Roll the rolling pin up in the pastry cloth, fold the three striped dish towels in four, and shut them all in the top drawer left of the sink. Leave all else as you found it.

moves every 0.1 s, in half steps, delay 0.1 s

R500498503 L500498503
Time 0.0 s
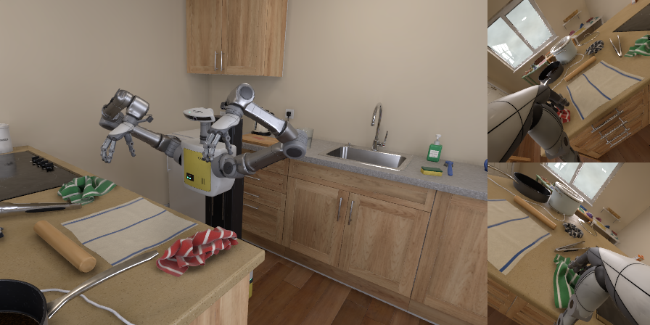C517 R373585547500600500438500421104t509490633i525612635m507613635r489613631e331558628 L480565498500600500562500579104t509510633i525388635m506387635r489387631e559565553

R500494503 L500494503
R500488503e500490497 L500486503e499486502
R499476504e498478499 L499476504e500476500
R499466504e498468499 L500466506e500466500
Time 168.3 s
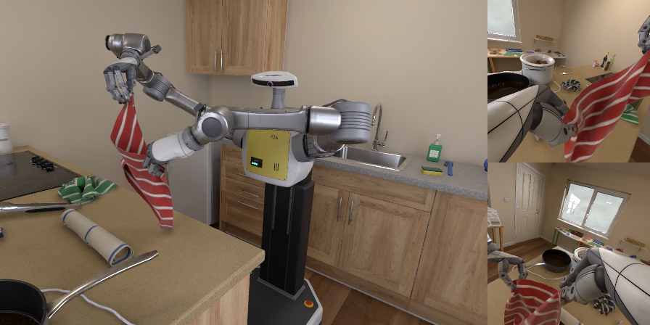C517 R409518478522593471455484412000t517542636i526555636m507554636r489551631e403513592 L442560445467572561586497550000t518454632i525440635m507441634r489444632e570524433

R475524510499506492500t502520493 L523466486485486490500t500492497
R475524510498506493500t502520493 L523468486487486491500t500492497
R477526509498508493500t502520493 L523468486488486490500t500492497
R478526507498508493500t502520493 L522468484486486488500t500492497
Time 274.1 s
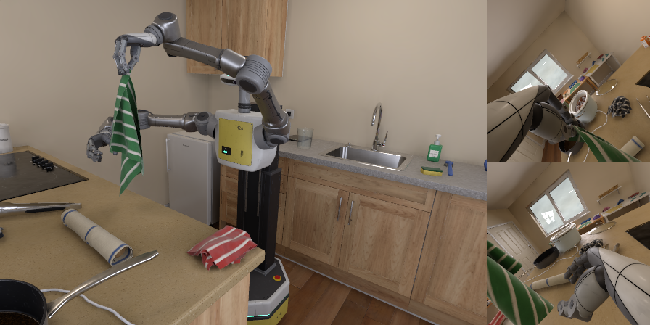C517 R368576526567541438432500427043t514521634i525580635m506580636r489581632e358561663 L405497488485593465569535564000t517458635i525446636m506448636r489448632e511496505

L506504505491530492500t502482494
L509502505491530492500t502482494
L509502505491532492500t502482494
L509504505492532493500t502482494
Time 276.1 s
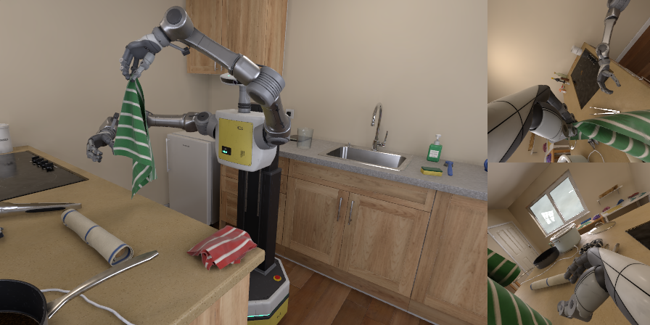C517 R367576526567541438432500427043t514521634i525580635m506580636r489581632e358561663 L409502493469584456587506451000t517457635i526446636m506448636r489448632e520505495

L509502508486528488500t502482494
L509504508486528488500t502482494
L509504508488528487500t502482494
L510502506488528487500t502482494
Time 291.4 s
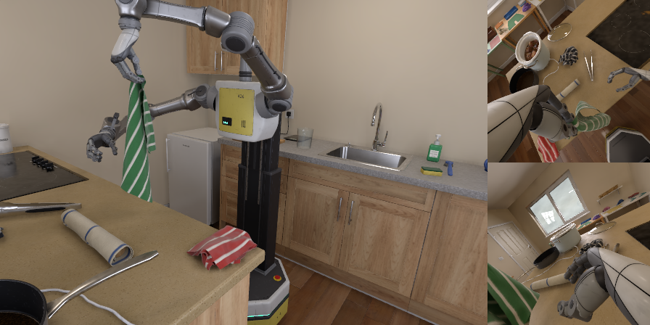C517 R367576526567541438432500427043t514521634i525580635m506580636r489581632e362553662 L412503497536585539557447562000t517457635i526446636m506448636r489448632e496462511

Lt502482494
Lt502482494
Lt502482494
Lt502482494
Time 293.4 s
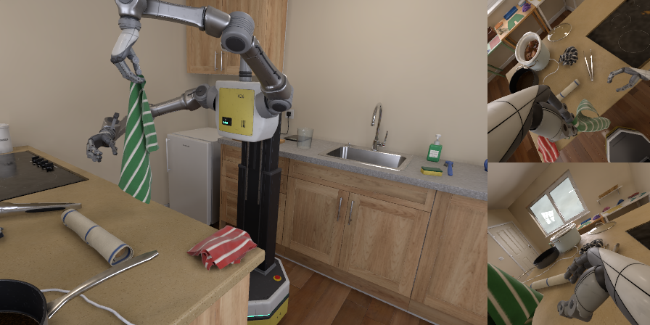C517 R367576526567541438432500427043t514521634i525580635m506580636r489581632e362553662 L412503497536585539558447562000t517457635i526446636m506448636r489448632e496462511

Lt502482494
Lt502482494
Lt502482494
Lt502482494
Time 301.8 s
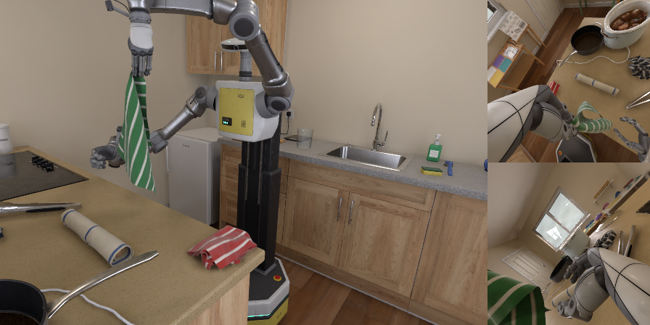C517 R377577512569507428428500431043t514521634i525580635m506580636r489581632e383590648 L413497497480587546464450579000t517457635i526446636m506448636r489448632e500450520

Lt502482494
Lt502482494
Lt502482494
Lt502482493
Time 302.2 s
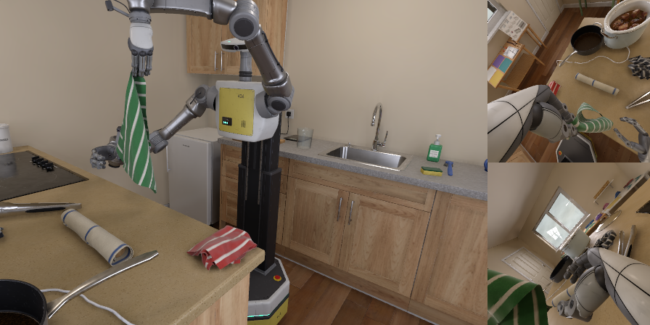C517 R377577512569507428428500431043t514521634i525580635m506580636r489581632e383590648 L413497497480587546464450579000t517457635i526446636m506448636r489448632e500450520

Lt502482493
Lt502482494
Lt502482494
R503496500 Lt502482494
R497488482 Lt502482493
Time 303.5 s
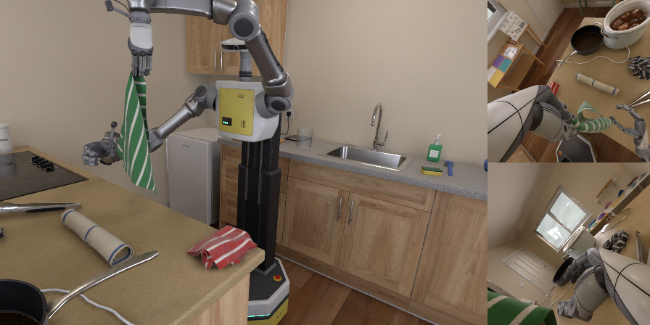C517 R379569497569507428428500430043t514521634i525580635m506580636r489581632e379585633 L413497497480587546464450579000t517457635i526446636m506448636r489448632e501450520

R526492488 Lt502482494
R523496504 Lt502482493
R526498519 Lt502482493
R526502522 Lt502482494
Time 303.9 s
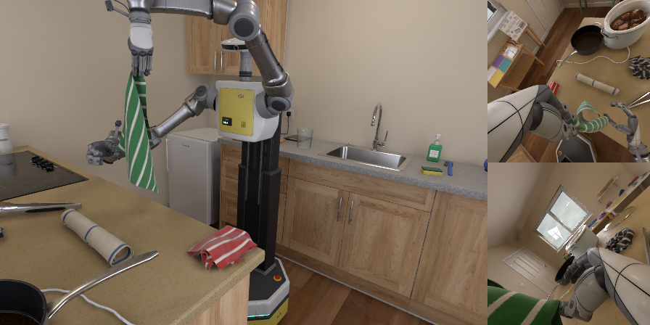C517 R385568494569507428428500431043t514521634i525580635m506580636r489581632e378583632 L413498496480587546464450579000t517457635i526446636m506448636r489448632e500450520

R522504514 Lt502482494
R521512503 Lt502482494
R521518494 Lt502482493
R517516496 Lt502482493
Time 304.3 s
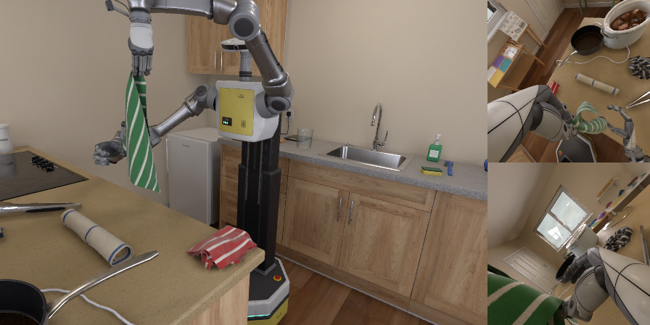C517 R389569497569507428428500431043t514521634i525580635m506580636r489581632e377583635 L413497497480587546464450579000t517457635i526446636m506448636r489448632e500450520

R510504498 Lt502482494
Lt502482494
Lt502482494
Lt502482493
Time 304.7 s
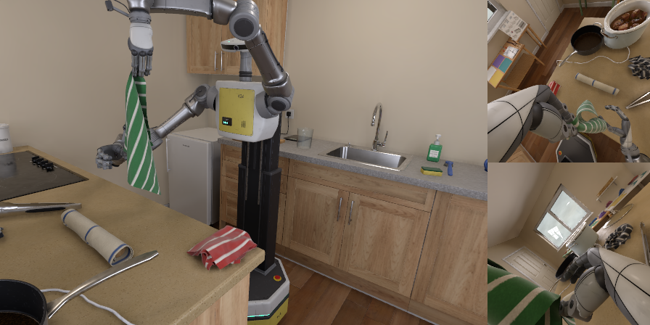C517 R391572496569507428428500431043t514521634i525580635m506580636r489581632e379585634 L413498497480587546464450579000t517457635i526446636m506448636r489448632e500450520

Lt502482493
Lt502482494
R504498498 Lt502482494
Lt502482494
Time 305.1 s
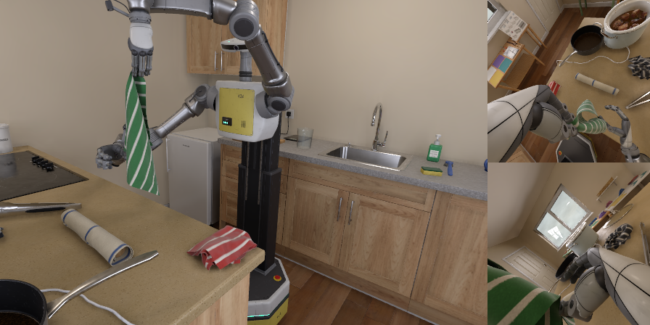C517 R391572496569507428428500431043t514521634i525580635m506580636r489581632e379585634 L413497497480587546464450579000t517457635i526446636m506448636r489448632e500450520

Lt502482493
R503496500 Lt502482493
Lt502482494
Lt502482494
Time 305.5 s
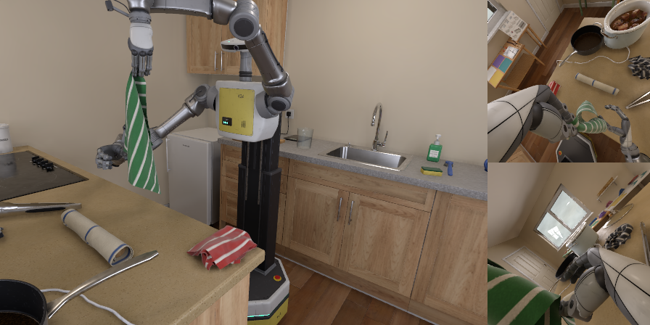C517 R391572495569507428428500430043t514521634i525580635m506580636r489581632e379585634 L413497497480587546464450579000t517457635i526446636m506448636r489448632e500450520

Lt502482494
Lt502482493
Lt502482493
Lt502482494
Lt502482494
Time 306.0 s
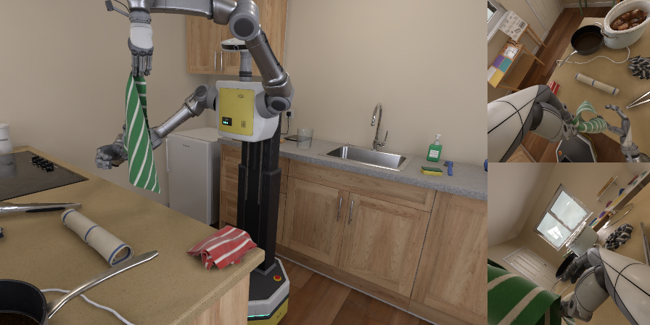C517 R391572495569507428428500430043t514521634i525580635m506580636r489581632e379585634 L413497497480587546464450579000t517457635i526446636m506448636r489448632e500450520

Lt502482494
Lt502482493
Lt502482493
Lt502482494
Lt502482494
Lt502482494
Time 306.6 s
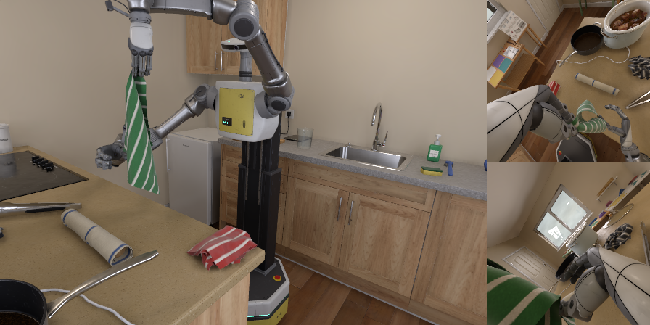C517 R391572495569507428428500431043t514521634i525580635m506580636r489581632e379585634 L413497497480587546464450579000t517457635i526446636m506448636r489448632e500450520

Lt502482493
Lt502482493
Lt502482494
Lt502482494
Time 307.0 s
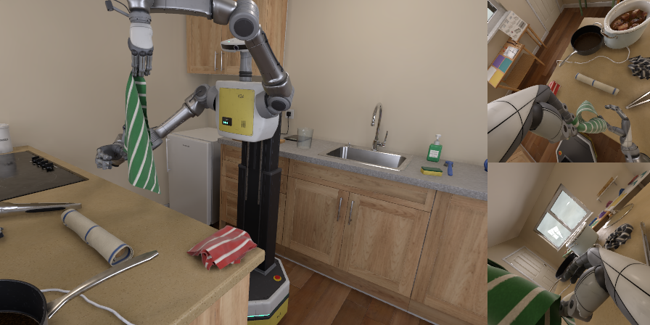C517 R391572495569507428428500431043t514521634i525580635m506580636r489581632e379585634 L413497497480587546464450579000t517457635i526446636m506448636r489448632e500450520

Lt502482494
Lt502482493
R502496504 L504500501500504500500t502482493
R497490513503498503500 L503502500500516500500t502482494
R490486521505498504500 L500504497500526500500t502482494
R488482524503498505500 L498504496500530503500t502482494
R488484524503496505500 L497506497500532503500t502482493
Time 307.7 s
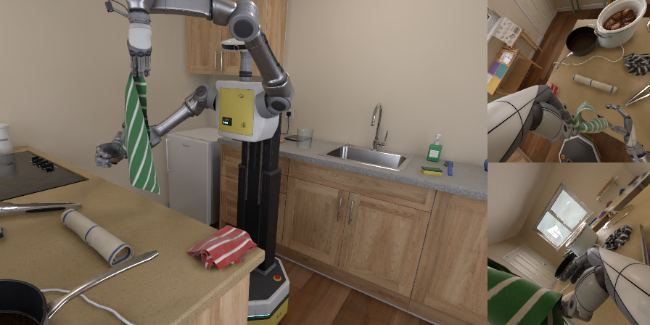C517 R389570498570509429429501430043t514521634i525580635m506580636r489581632e376582636 L413498496485587547473450582000t517457635i526446636m506448636r489448632e500452519

R488484524505496504500 L501506496500532500500t502482494
R489484522505496504500 L500504497500532500500t502482494
R488482524 L500504497500532500500t502482494
R488484524503498505500 L500506497500530500500t502482494e485516495
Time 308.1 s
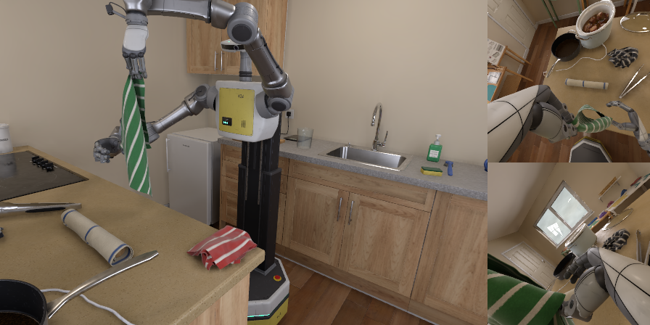C517 R386568503571513431430500428043t514521634i525580635m506580636r489581632e373577640 L412500496497587550493450586000t517457635i526446636m506448636r489448632e499455516

R486484522503498505500 L500506497499530502500t502482494
R490484521503496503500 L498504499500528503500t502482494
L503502500502516501500t502482494
R503496503 Lt502482494
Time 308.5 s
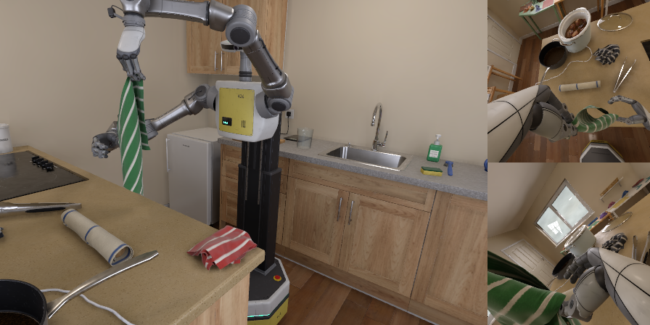C517 R383565508572517433432500427043t514521634i525580635m506580636r489581632e370574645 L411501495508587549513450586000t517457635i526445636m506447636r489448632e498457514

Lt502482494
L504498501t502482494
Lt502482494
Lt502482493
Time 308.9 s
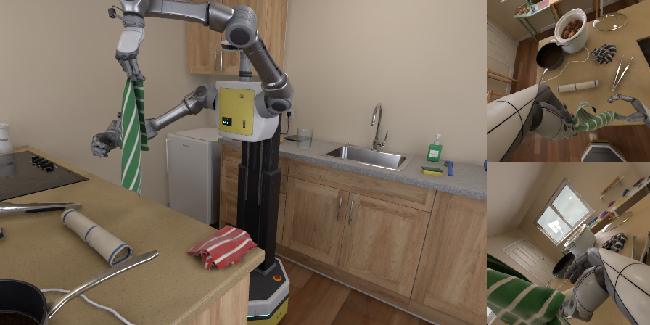C517 R383565508572517433432500427043t514521634i525580635m506580636r489581632e370574645 L411501495509586550515450585000t517457635i526445636m506447636r489448632e498457514

R503496500 Lt502483493
Lt502483493
R504498501500500503500 Lt502482494
R504498501 Lt502482494
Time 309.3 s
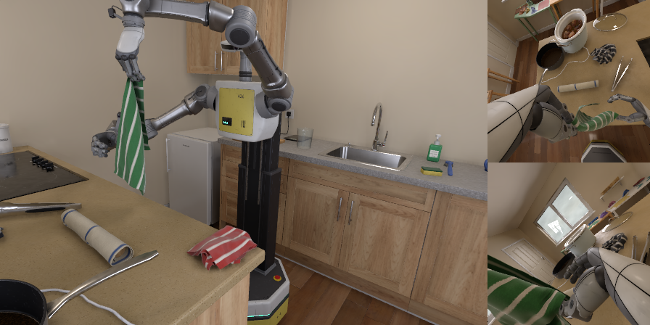C517 R382565508572517433432500427043t514521634i525580635m506580636r489581632e370574645 L411501495509586550515450585000t517457635i526446636m506448636r489448632e498457514

R504496501500500500500 Lt502482494
Lt502482494
R503498500 Lt502482494
Lt502482494
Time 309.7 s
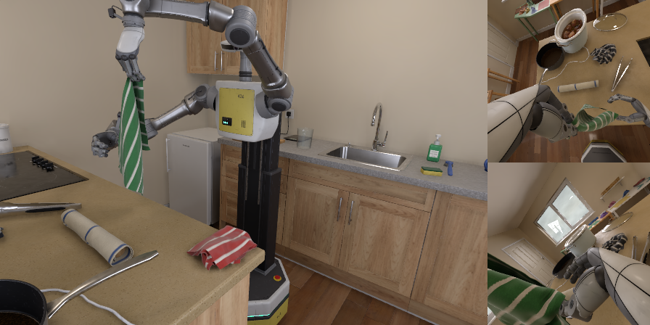C517 R382564508572517433432500427043t514521634i525580635m506580636r489581632e370573645 L411501495508586550515450585000t517457635i526446636m506448636r489448632e498457514

Lt502482494
Lt502482494
Lt502482494
Lt502482494
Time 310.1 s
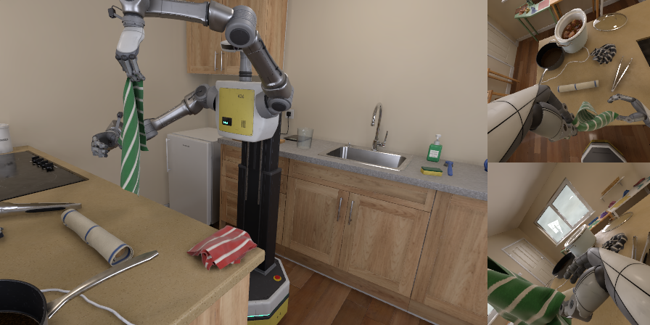C517 R382565508572517433432500427043t514521634i525580635m506580636r489581632e370574645 L411501495508586550515450585000t517457635i526445636m506447636r489448632e498457514

Lt502482494
Lt502482494
Lt502483493
Lt502483493
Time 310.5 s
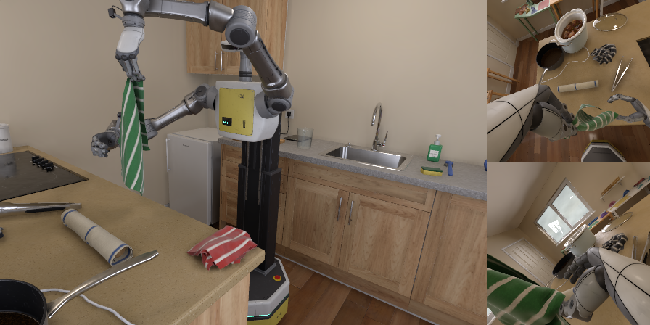C517 R382565508572517433432500427043t514521634i525580635m506580636r489581632e370574645 L411501495508586550515450585000t517456635i526445636m506447636r489448632e498457514

Lt502483494
Lt502482494
Lt502482494
Lt502482494
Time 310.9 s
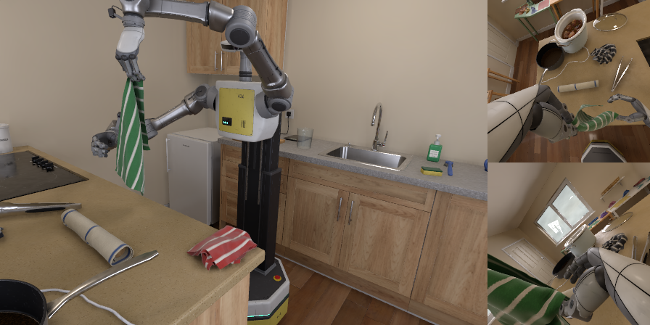C517 R382565508572517433432500427043t514521634i525580635m506580636r489581632e370574645 L411501495508586550515450585000t517457635i526446636m506448636r489448632e498457514

Lt502482494
Lt502482494
Lt502482494
Lt502482494
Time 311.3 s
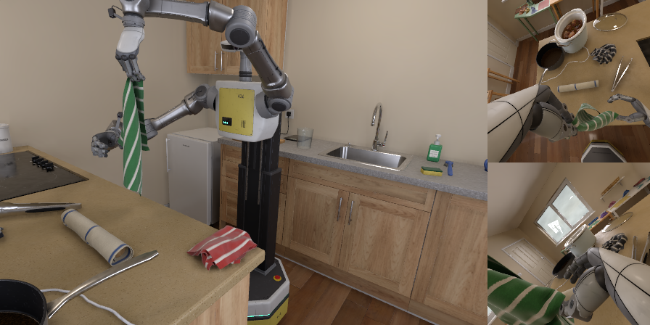C517 R382565508572517433432500427043t514521634i525580635m506580636r489581632e370574645 L411501495508586550515450585000t517457635i526445636m506447636r489448632e498457514

Lt502482494
Lt502482494
Lt502482494
Lt502482493
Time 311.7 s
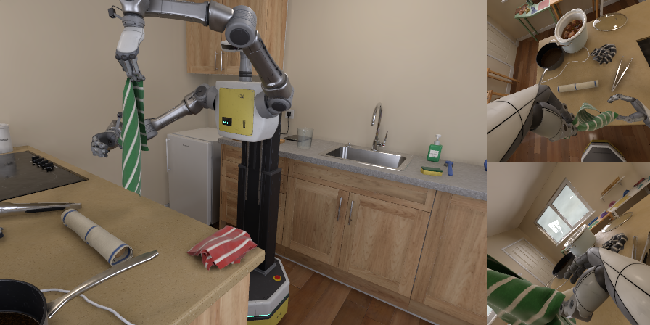C517 R382565508572517433432500427043t514521634i525580635m506580636r489581632e370574645 L411501495508586550515450585000t517457635i526445636m506447636r489448632e498457514

Lt502483493
Lt502483493
Lt502482494
Lt502482494
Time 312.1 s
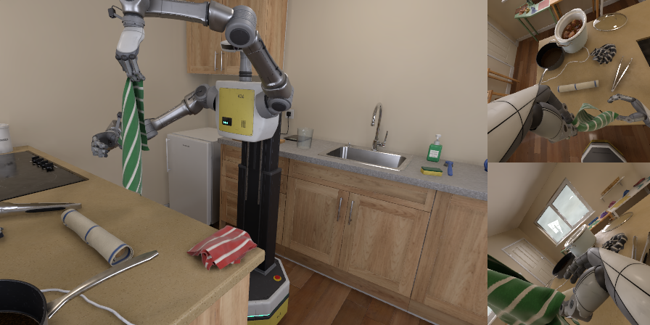C517 R382565508572517433432500427043t514521634i525580635m506580636r489581632e370574645 L411501495508586550515450585000t517457635i526446636m506448636r489448632e498457514

Lt502482494
Lt502482494
Lt502482494
Lt502482494
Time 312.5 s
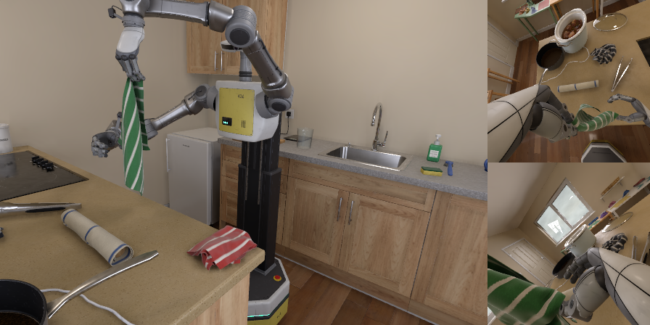C517 R382565508572517433432500427043t514521634i525580635m506580636r489581632e370574645 L411501495508586550515450585000t517457635i526446636m506448636r489448632e498457514

Lt502482494
Lt502482494
Lt502482494
Lt502482494
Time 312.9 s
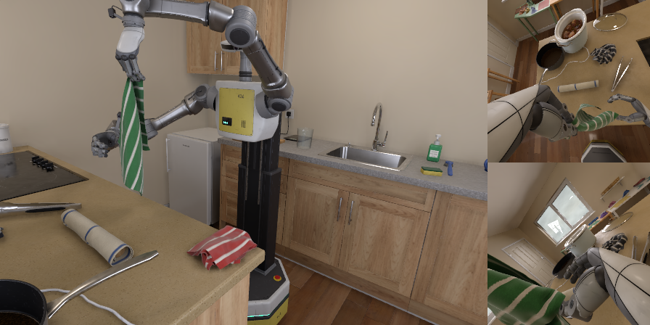C517 R382565508572517433432500427043t514521634i525580635m506580636r489581632e370574645 L411501495508586550515450585000t517457635i526445636m506447636r489448632e498457514

Lt502482494
Lt502482494
Lt502483493
Lt502483493
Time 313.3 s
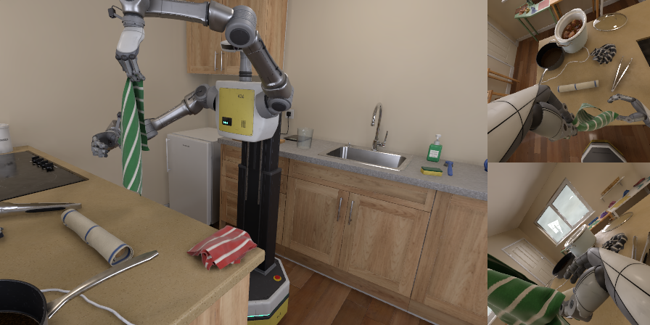C517 R382565508572517433432500427043t514521634i525580635m506580636r489581632e370574645 L411501495508586550515450585000t517456635i526445636m506447636r489448632e498457514

Lt502483494
Lt502482494
Lt502482494
Lt502482494
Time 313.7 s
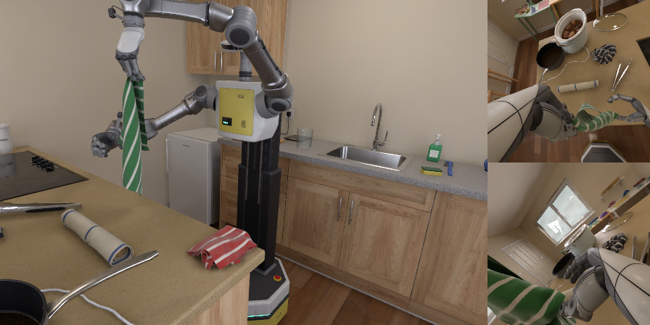C517 R382565508572517433432500427043t514521634i525580635m506580636r489581632e370574645 L411501495508586550515450585000t517457635i526446636m506448636r489448632e498457514

Lt502482494
Lt502482494
Lt502482494
Lt502482494
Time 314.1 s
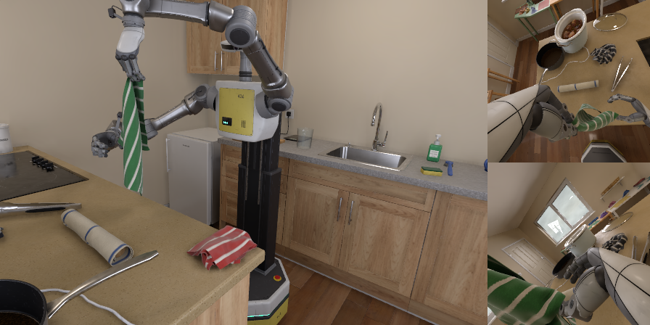C517 R382565508572517433432500427043t514521634i525580635m506580636r489581632e370574645 L411501495508586550515450585000t517457635i526445636m506447636r489448632e498457514

Lt502482494
Lt502482494
Lt502482494
Lt502482493
